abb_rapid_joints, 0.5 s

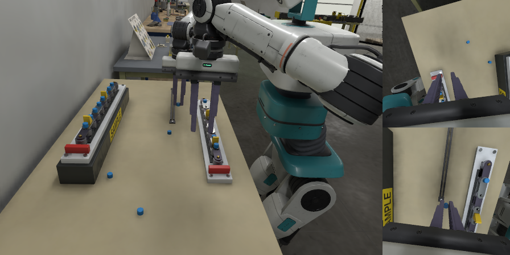R joints 111 19 -109 98 -72 76 -22, 440 -50 85, 2 1 -100, -100 -9 -2, 14. L joints 124 73 -100 118 -71 105 -44, 355 339 186, 0 0 -100, 100 0 0, 29. Torso joints 337. Base. Camera 372 912 479, 1 -89 -46, -100 -4 5
T_ROB_R: MoveAbsJ [111.4,19.5,-108.6,97.6,-71.9,76.3,-22.2], vmax, fine, tool0;
T_ROB_R: g_MoveTo 14.2;
T_ROB_L: MoveAbsJ [124.3,73.2,-100.5,117.5,-70.7,105.4,-44.3], vmax, fine, tool0;
T_ROB_L: g_MoveTo 28.8;
Set_torso [337.3];
Set_base [0.0,0.0,0.0];

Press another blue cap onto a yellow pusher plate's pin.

T_ROB_R: MoveAbsJ [117.8,22.7,-106.4,119.5,-69.6,73.5,-4.9], vmax, fine, tool0;
T_ROB_R: g_MoveTo 0.0;
T_ROB_L: MoveAbsJ [124.3,73.2,-100.5,117.6,-70.8,105.3,-44.3], vmax, fine, tool0;
